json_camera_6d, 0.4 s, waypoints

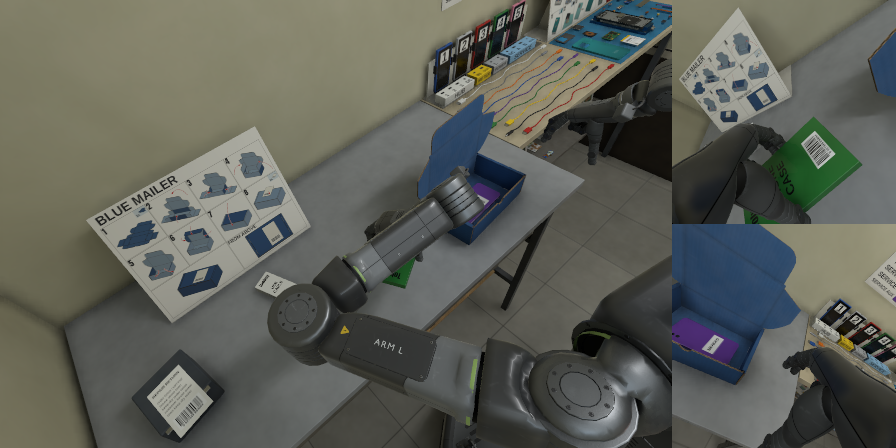R 546 -179 863, 6 65 75, -57 -60 56, 96, tips 15 -11 124, 24 104 125, 6 104 125, -10 40 66, -21 39 59. L 130 52 792, 10 67 73, 86 31 -40, 82, tips 15 3 126, 24 -94 126, 7 -93 125, -10 -43 56, -22 -42 51. Base. Camera 1575, -14 -63 -76
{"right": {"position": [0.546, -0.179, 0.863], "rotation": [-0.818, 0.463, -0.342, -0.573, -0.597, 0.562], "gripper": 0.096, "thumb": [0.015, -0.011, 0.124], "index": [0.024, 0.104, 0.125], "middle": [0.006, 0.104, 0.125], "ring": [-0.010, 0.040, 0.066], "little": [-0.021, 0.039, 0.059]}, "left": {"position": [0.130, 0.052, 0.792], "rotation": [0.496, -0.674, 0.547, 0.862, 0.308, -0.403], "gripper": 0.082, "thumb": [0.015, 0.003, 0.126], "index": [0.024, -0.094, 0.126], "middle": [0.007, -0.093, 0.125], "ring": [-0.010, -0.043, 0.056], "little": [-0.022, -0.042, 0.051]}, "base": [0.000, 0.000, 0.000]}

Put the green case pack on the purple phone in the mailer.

{"right": {"position": [0.546, -0.179, 0.863], "rotation": [-0.818, 0.464, -0.341, -0.573, -0.597, 0.561], "gripper": 0.096, "thumb": [0.015, -0.011, 0.123], "index": [0.024, 0.104, 0.124], "middle": [0.006, 0.104, 0.125], "ring": [-0.010, 0.040, 0.066], "little": [-0.022, 0.039, 0.060]}, "left": {"position": [0.266, -0.008, 0.796], "rotation": [0.736, -0.548, 0.397, 0.671, 0.509, -0.540], "gripper": 0.067, "thumb": [0.016, -0.009, 0.127], "index": [0.023, -0.086, 0.126], "middle": [0.007, -0.088, 0.125], "ring": [-0.010, -0.043, 0.056], "little": [-0.022, -0.041, 0.051]}, "base": [0.000, 0.000, 0.000]}
